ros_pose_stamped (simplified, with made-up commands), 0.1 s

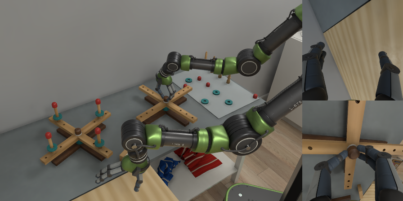R 665 -180 99, -15 5 -99, -94 31 16, 21, tips 0 -19 144, 12 19 146, -12 20 146. L 673 472 196, 49 20 -85, -78 -33 -53, 126, tips 0 75 145, 12 -74 147, -12 -74 147. Base. Camera 398 1017 1033, 22 -76 -62, -96 -29 1
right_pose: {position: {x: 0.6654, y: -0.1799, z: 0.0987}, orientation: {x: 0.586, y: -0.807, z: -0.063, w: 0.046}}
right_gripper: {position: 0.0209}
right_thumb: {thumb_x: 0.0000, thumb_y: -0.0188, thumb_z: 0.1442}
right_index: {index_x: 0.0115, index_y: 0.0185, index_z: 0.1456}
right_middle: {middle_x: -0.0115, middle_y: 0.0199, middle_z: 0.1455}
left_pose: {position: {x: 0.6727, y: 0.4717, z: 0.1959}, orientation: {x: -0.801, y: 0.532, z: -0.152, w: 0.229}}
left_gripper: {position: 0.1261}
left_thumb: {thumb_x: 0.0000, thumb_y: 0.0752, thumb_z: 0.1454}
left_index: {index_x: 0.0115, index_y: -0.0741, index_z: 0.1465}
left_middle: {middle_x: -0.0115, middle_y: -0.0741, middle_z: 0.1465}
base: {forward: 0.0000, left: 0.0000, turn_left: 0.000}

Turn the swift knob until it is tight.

right_pose: {position: {x: 0.6645, y: -0.1805, z: 0.0936}, orientation: {x: 0.421, y: -0.903, z: -0.071, w: 0.034}}
right_gripper: {position: 0.0047}
right_thumb: {thumb_x: 0.0000, thumb_y: 0.0102, thumb_z: 0.1289}
right_index: {index_x: 0.0115, index_y: -0.0048, index_z: 0.1361}
right_middle: {middle_x: -0.0115, middle_y: -0.0055, middle_z: 0.1356}
left_pose: {position: {x: 0.6726, y: 0.4719, z: 0.1959}, orientation: {x: -0.801, y: 0.532, z: -0.152, w: 0.229}}
base: {forward: -0.0001, left: -0.0001, turn_left: 0.000}
